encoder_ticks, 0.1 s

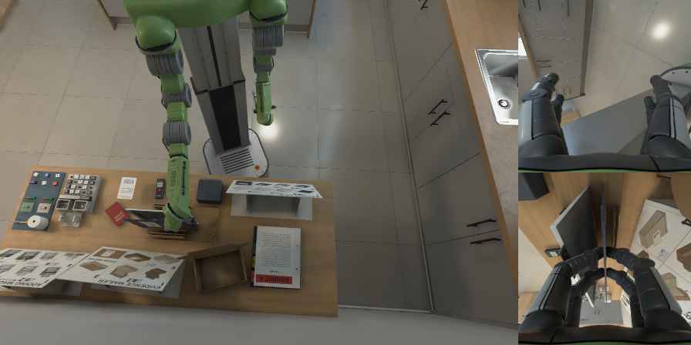R joints 14 14 60 22 23 -122 49, 554 -403 997, -13 -31 -94, 92 -39 0, 0, tips 19 -5 145, 18 7 146, -18 7 146, -18 -5 146. L joints -13 -32 2 68 41 -114 -136, -101 225 698, -81 13 -57, 57 -2 -82, 126, tips 19 74 147, 18 -74 146, -18 -74 147, -18 74 147. Torso joints 825. Base. Camera 904 -128 2199, -34 12 -93, 33 94 0
2209,2209,2732,2297,2305,657,2603,0,19,-5,145,18,7,146,-18,7,146,-18,-5,146,1899,1687,2072,2820,2515,749,502,126,19,74,147,18,-74,146,-18,-74,147,-18,74,147,825,0,0,2048

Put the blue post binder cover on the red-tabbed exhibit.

2205,2169,2788,2315,2310,627,2610,0,18,23,125,18,-35,112,-18,-36,112,-18,37,112,1900,1686,2072,2822,2514,750,500,126,19,74,147,18,-74,146,-18,-74,147,-18,74,147,825,0,0,2048
